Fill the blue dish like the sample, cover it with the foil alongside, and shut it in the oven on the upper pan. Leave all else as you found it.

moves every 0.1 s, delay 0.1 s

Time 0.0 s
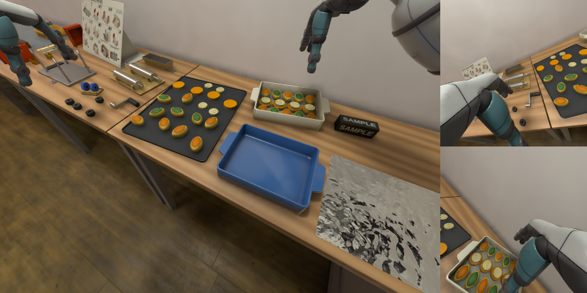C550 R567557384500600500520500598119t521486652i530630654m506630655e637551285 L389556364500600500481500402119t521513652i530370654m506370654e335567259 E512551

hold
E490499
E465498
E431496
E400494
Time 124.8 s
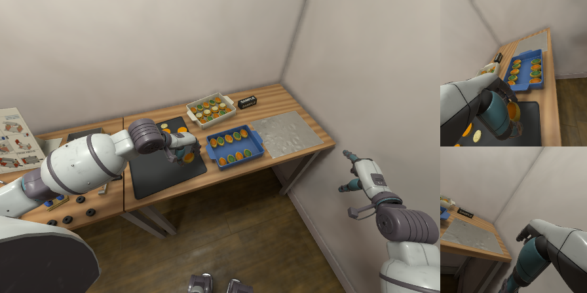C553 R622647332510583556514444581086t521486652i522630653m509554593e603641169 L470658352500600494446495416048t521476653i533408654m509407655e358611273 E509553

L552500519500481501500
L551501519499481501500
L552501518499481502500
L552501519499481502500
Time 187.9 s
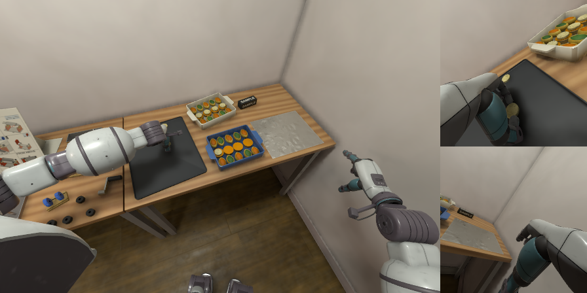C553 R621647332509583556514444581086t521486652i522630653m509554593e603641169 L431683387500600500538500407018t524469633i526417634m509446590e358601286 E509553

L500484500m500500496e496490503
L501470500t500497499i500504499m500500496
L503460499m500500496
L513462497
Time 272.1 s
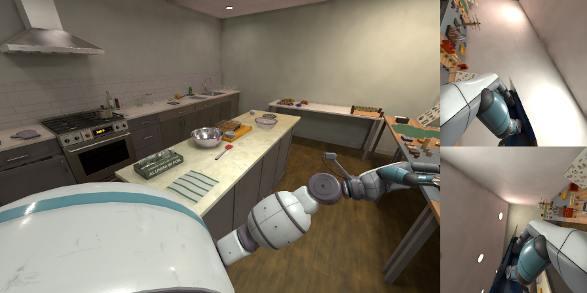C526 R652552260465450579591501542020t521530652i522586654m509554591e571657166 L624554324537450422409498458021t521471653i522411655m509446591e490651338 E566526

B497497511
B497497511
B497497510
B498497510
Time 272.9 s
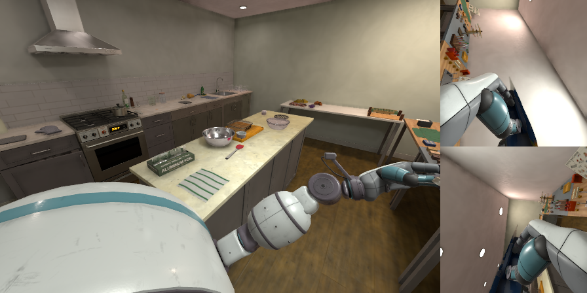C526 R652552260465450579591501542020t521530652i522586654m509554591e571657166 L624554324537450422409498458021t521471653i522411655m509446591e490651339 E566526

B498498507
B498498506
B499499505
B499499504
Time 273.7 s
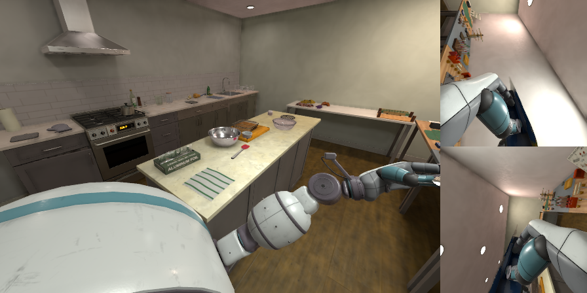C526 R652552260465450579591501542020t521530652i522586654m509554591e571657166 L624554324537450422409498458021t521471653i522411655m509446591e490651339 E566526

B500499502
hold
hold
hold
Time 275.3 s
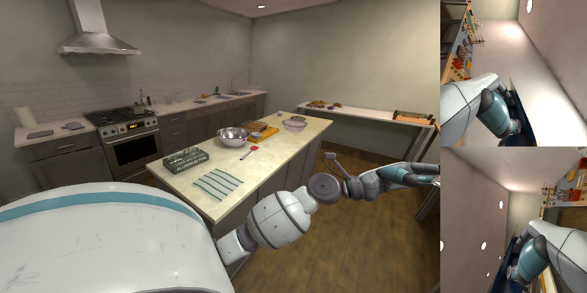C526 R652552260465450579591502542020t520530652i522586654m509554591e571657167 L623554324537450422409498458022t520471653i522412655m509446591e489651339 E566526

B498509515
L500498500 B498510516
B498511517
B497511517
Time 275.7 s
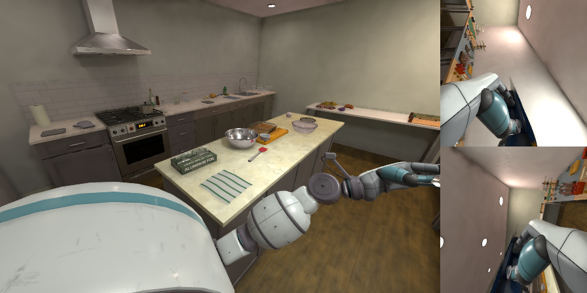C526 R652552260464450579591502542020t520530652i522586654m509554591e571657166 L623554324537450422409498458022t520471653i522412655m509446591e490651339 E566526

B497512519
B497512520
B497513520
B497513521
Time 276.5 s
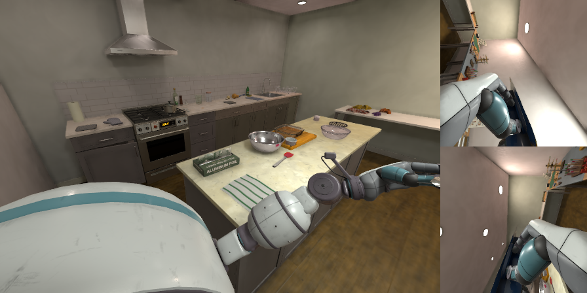C526 R652552260465450579591502542020t520530652i522586654m509554591e571657168 L624554324537450421409498459022t520471653i522412655m509446591e488651340 E566526

B497516524
B496516525
B496516525
B496516525
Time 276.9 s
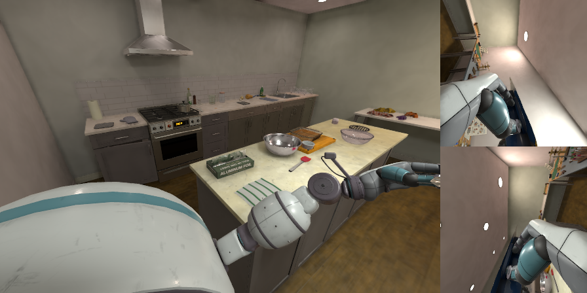C526 R652552260465450579591502542020t520530652i522586654m509554591e571657166 L624554324537450421409498459022t520471653i522412655m509446591e490651339 E566526

B496516525
B496516526
B496516526
R499498500 B496517526
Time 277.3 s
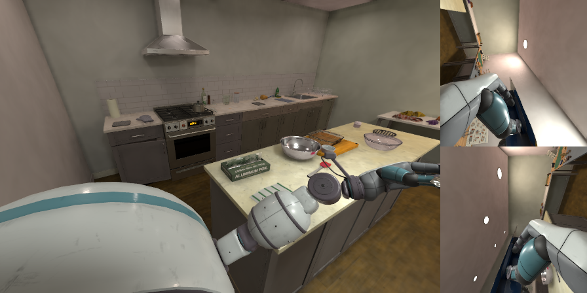C526 R652552260465450579591501542020t520530652i522586654m509554591e571657166 L624554324537450421409498459022t520471653i522412655m509446591e490651339 E566526

B496517526
B496516526
B496516526
B496516525
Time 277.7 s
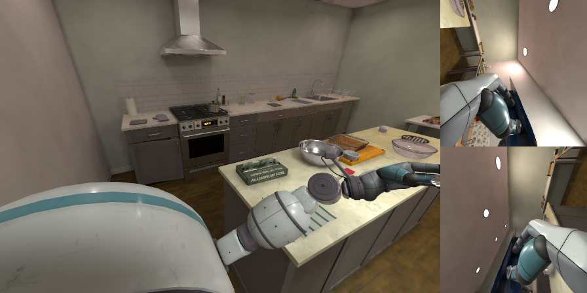C526 R652552260465450579591502542020t520530652i522586654m509554591e571657166 L624554324537450422409498459022t520471653i522412655m509446591e490651339 E566526

B496516525
B496516525
B497516525
B497515524
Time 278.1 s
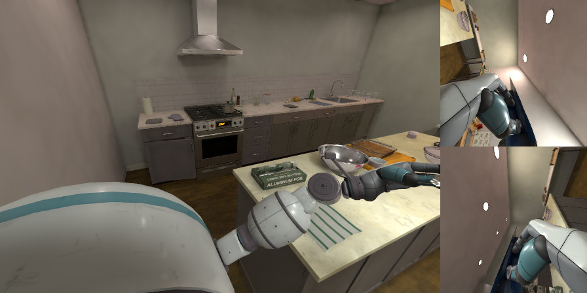C526 R652552260465450579591502542020t520530652i522586654m509554591e571657166 L624554324537450421409498459022t520471653i522412655m509446591e490651339 E566526

B497515523
B496515523
B496514522
B497513521
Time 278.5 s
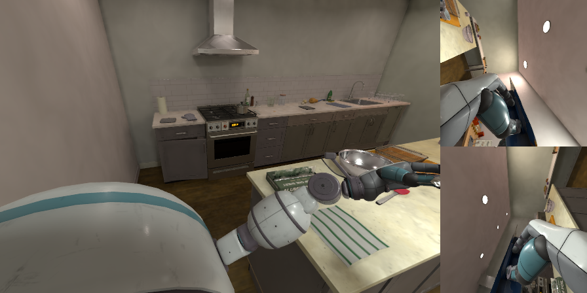C526 R652552260465450579591502542020t520530652i522586654m509554591e571657166 L624554324537450421409498459022t520471653i522412655m509446591e490651339 E566526

B497513521
B497513520
B497512519
B497512518
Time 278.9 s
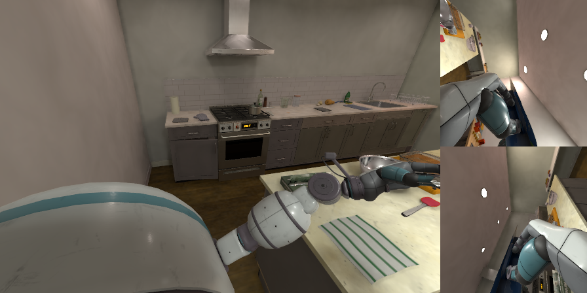C526 R652552260465450579591502542020t520530652i522586654m509554591e571657166 L624554324537450421409498459022t520471653i522412655m509446591e490651339 E566526

B497511517
B498510516
B498509515
B498509514
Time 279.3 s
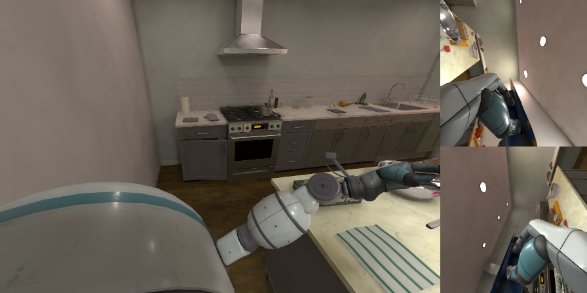C526 R652552260465450579591501542020t520530652i522586654m509554591e571657166 L624554324537450421409498459022t520471653i522412655m509446591e491651339 E566526

B498509513
B498508512
B498507511
B499506509
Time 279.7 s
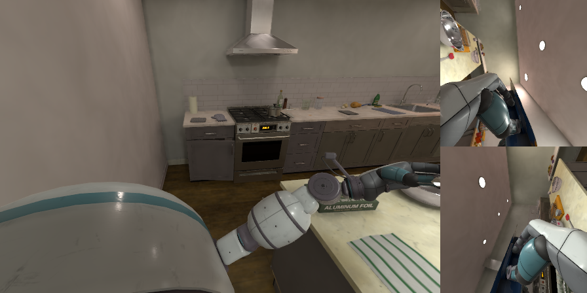C526 R652552260465450579591502542020t520530652i522586654m509554591e571657166 L624554324537450421409498459022t520471653i522412655m509446591e490651339 E566526

B499505508
B499504507
B499503506
B500503504
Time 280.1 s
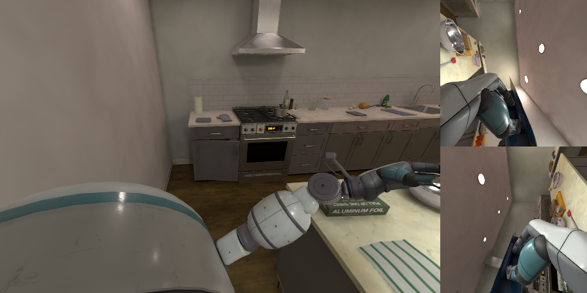C526 R652552260465450579591502542020t520530652i522586654m509554591e571657166 L624554324537450421409498459022t520471653i522412655m509446591e490651339 E566526

B500502503
hold
B500501501
B501503501
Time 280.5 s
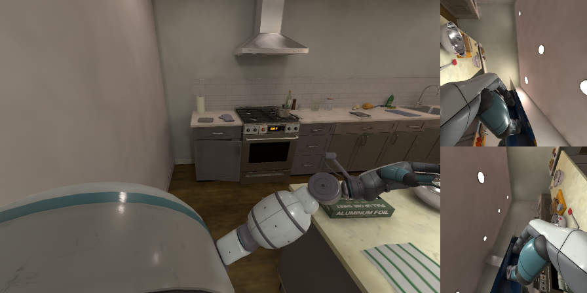C526 R652552260465450579591502542020t520530652i522586654m509554591e571657166 L624554324537450422409498459022t520471653i522412655m509446591e490651339 E566526

B502504501
B502505501
hold
hold
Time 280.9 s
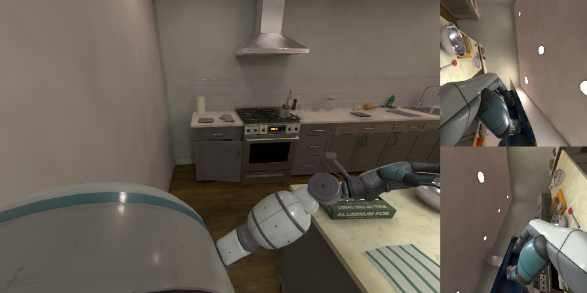C526 R652552260465450579591502542020t520530652i522586654m509554591e571657166 L624554324537450421409498459022t520471653i522412655m509446591e490651339 E566526

B501501500
B502502500
B502503500
B502504501
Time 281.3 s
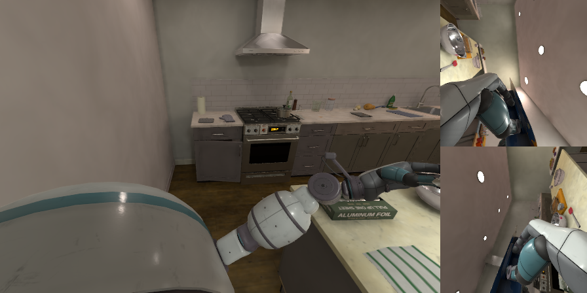C525 R652552260465450579591501542020t520530652i522586654m509554591e571657167 L624554324537450421409498459022t520471653i522412655m509446591e490651340 E566526

B502505501
B503506501
B503506501
B504507501
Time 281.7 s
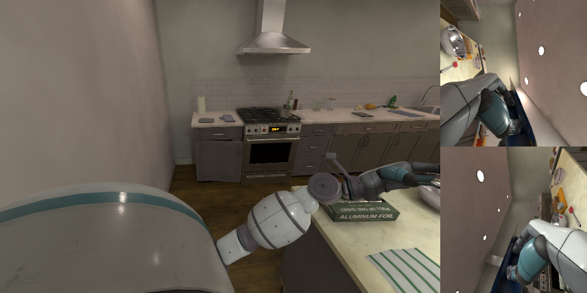C526 R652552260465450579591502542020t520530652i522586654m509554591e571657166 L624554324537450421409498459022t520471653i522412655m509446591e490651339 E566526

B504508502
B504508502
B505509502
B505509501
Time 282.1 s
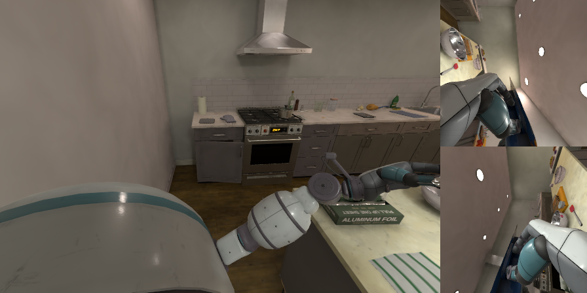C526 R652552260465450579591502542020t520530652i522586654m509554591e571657166 L624554324537450421409498459022t520471653i522412655m509446591e490651339 E566526

B505510501
B505510502
B505510502
B505509502
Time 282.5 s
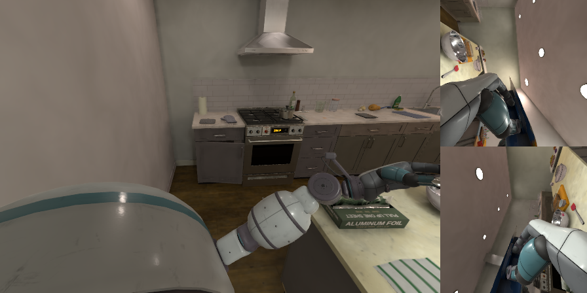C526 R652552260465450579591502542020t520530652i522586654m509554591e571657167 L624554324537450421409498459022t520471653i522412655m509446591e490651340 E566526

B505509502
B505510502
B505510502
B505509501
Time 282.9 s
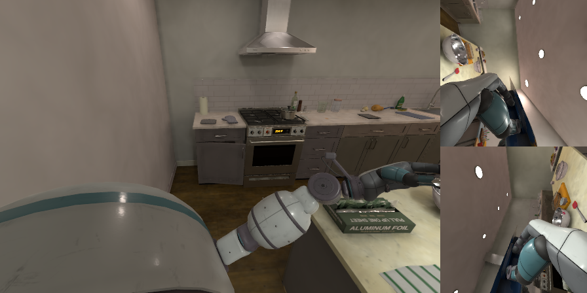C526 R652552260465450579591502542020t520530652i522586654m509554591e571657166 L624554324537450421409498459022t520471653i522412655m509446591e490651339 E566526

B504508501
B504508501
B504508502
B504507502
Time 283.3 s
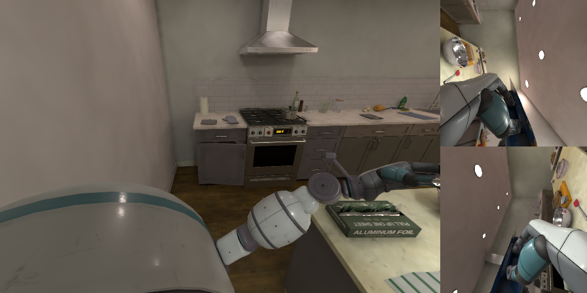C526 R652552260465450579591502542020t520530652i522586654m509554591e571657166 L624554324537450421409498459022t520471653i522412655m509446591e490651339 E566526

B503506501
B502505501
B502504501
B502503501
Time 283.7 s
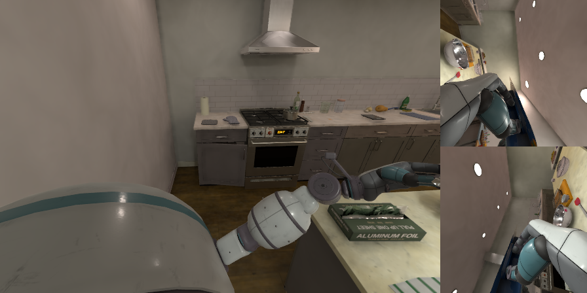C526 R652552260465450579591502542020t520530652i522586654m509554591e571657166 L624554324537450422409498459022t520471653i522412655m509446591e490651339 E566526

B502503500
hold
hold
hold
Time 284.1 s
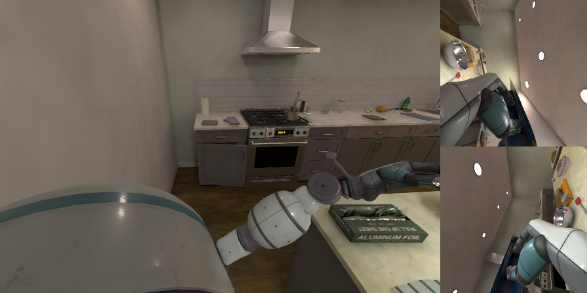C526 R652552260465450579591502542020t520530652i522586654m509554591e571657166 L624554324537450421409498459022t520471653i522412655m509446591e490651339 E566526

hold
B500501500
hold
B501502501
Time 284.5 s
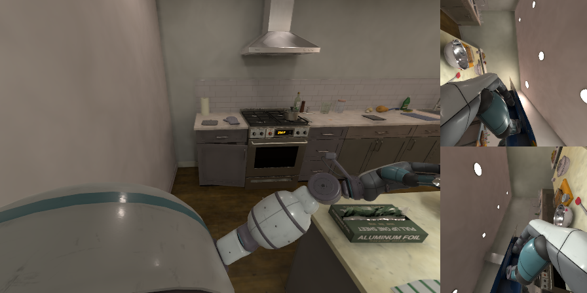C525 R652552260465450579591501542020t520530652i522586654m509554591e571657167 L624554324537450421409498459022t520471653i522412655m509446591e490651339 E566526

B501502501
B501502500
B501502500
B502503500
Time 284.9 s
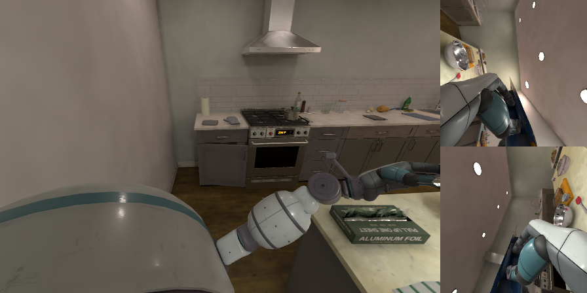C526 R652552260465450579591502542020t520530652i522586654m509554591e571657166 L624554324537450422409498459022t520471653i522412655m509446591e490651339 E566526

B502503501
B502503501
B502504501
B502504500
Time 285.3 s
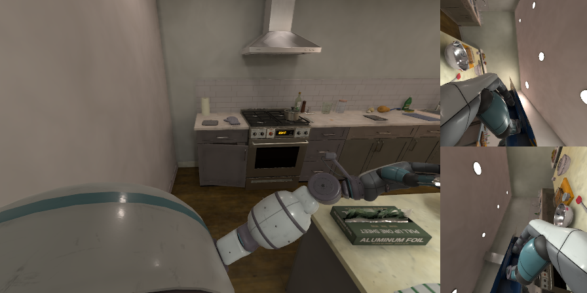C526 R652552260465450579591502542020t520530652i522586654m509554591e571657166 L624554324537450422409498459022t520471653i522412655m509446591e490651339 E566526

B502504501
B502504501
B502504501
B502505500
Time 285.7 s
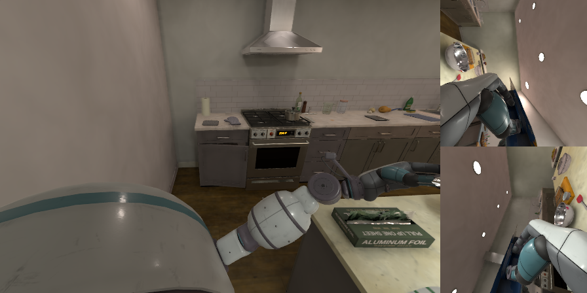C526 R652552260465450579591502542020t520530652i522586654m509554591e571657166 L624554324537450421409498459022t520471653i522412655m509446591e490651339 E566526

B502505501
B503505501
B503505501
B503505501
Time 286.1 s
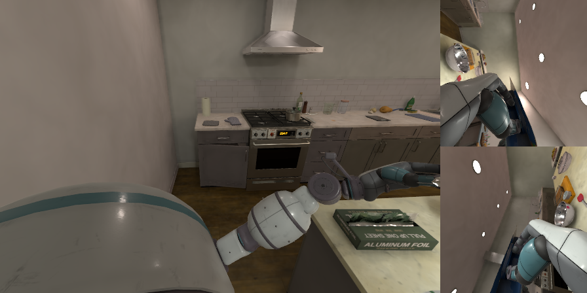C526 R652552260465450579591502542020t520530652i522586654m509554591e571657166 L624554324537450421409498459022t520471653i522412655m509446591e490651339 E566526

B502505501
B502505501
B503505501
B503505501
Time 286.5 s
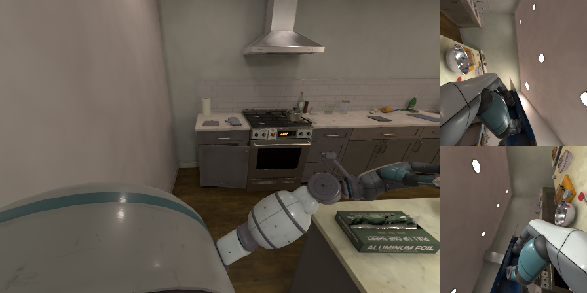C526 R652552260465450579591502542020t520530652i522586654m509554591e571657166 L624554324537450421409498459022t520471653i522412655m509446591e490651339 E566526

B503505501
B502505501
B502505501
B502504501
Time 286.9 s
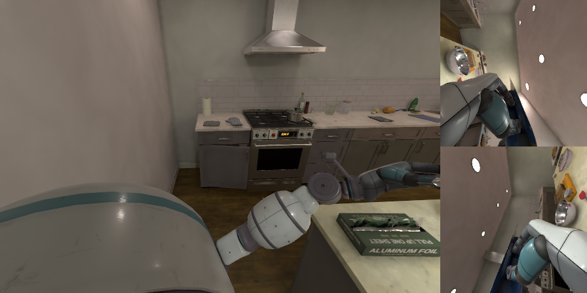C526 R652552260465450579591502542020t520530652i522586654m509554591e571657166 L624554324537450421409498459022t520471653i522412655m509446591e490651339 E566526

B503504500
B503504500
B502505501
B502504501
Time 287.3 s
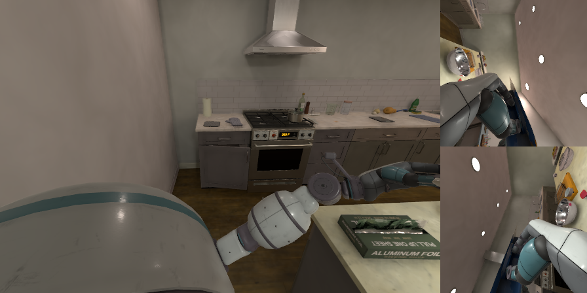C526 R652552260465450579591501542020t520530652i522586654m509554591e571657166 L624554324537450421409498459022t520471653i522412655m509446591e490651339 E566526

B502504501
B502504501
B502503501
B501503500
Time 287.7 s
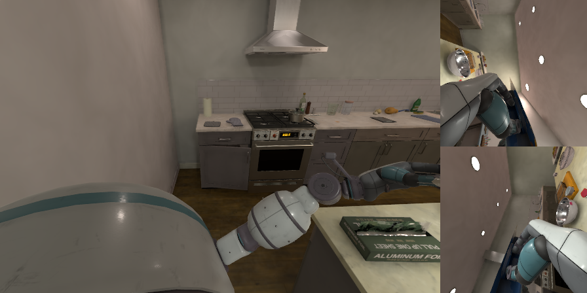C526 R652552260465450579591501542020t520530652i522586654m509554591e571657166 L624554324537450421409498459022t520471653i522412655m509446591e490651339 E566526

B501503500
B501503500
hold
B501502501
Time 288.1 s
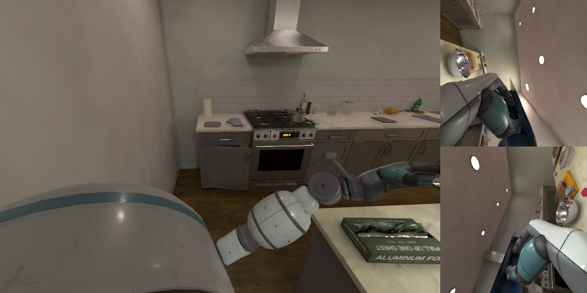C526 R652552260465450579591501542020t520530652i522586654m509554591e571657166 L624554324537450421409498459022t520471653i522412655m509446591e490651339 E566526

hold
B501501500
hold
B501501500
